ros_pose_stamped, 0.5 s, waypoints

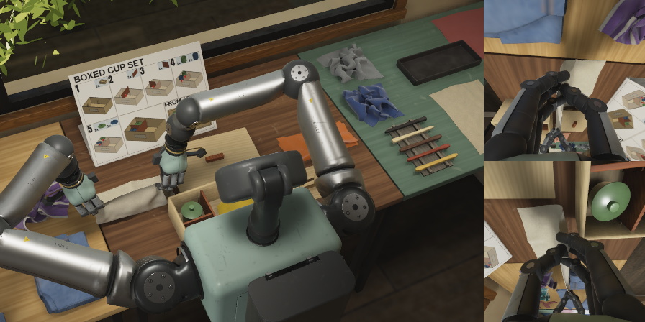R 485 72 130, 3 21 -98, -100 -1 -3, 0, tips 0 -5 146, 23 -3 145, 0 12 149, -23 -1 145. L 487 287 131, 5 -22 -98, 100 2 4, 0, tips 0 1 143, 23 -1 145, 0 -11 149, -23 -1 145. Base. Camera -525 382 1554, 55 -30 -78, -42 -91 5
right_pose: {position: {x: 0.4847, y: 0.0724, z: 0.1301}, orientation: {x: -0.708, y: 0.698, z: 0.063, w: 0.086}}
right_gripper: {position: 0.0000}
right_thumb: {thumb_x: 0.0000, thumb_y: -0.0050, thumb_z: 0.1455}
right_index: {index_x: 0.0230, index_y: -0.0033, index_z: 0.1446}
right_middle: {middle_x: 0.0000, middle_y: 0.0116, middle_z: 0.1490}
right_ring: {ring_x: -0.0230, ring_y: -0.0007, ring_z: 0.1452}
left_pose: {position: {x: 0.4873, y: 0.2866, z: 0.1312}, orientation: {x: 0.696, y: 0.709, z: -0.061, w: 0.093}}
left_gripper: {position: 0.0000}
left_thumb: {thumb_x: 0.0000, thumb_y: 0.0014, thumb_z: 0.1435}
left_index: {index_x: 0.0230, index_y: -0.0010, index_z: 0.1448}
left_middle: {middle_x: 0.0000, middle_y: -0.0115, middle_z: 0.1486}
left_ring: {ring_x: -0.0230, ring_y: -0.0007, ring_z: 0.1449}
base: {forward: 0.0000, left: 0.0000, turn_left: 0.000}

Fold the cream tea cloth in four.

right_pose: {position: {x: 0.4893, y: 0.0716, z: 0.1285}, orientation: {x: -0.710, y: 0.696, z: 0.068, w: 0.078}}
right_thumb: {thumb_x: 0.0000, thumb_y: 0.0049, thumb_z: 0.1407}
right_index: {index_x: 0.0230, index_y: -0.0034, index_z: 0.1447}
right_middle: {middle_x: 0.0000, middle_y: -0.0006, middle_z: 0.1444}
right_ring: {ring_x: -0.0230, ring_y: -0.0011, ring_z: 0.1446}
left_pose: {position: {x: 0.4915, y: 0.2863, z: 0.1282}, orientation: {x: 0.699, y: 0.707, z: -0.063, w: 0.087}}
left_thumb: {thumb_x: 0.0000, thumb_y: -0.0035, thumb_z: 0.1407}
left_index: {index_x: 0.0230, index_y: -0.0015, index_z: 0.1452}
left_middle: {middle_x: 0.0000, middle_y: -0.0019, middle_z: 0.1453}
left_ring: {ring_x: -0.0230, ring_y: -0.0012, ring_z: 0.1453}
base: {forward: 0.0000, left: -0.0003, turn_left: 0.000}
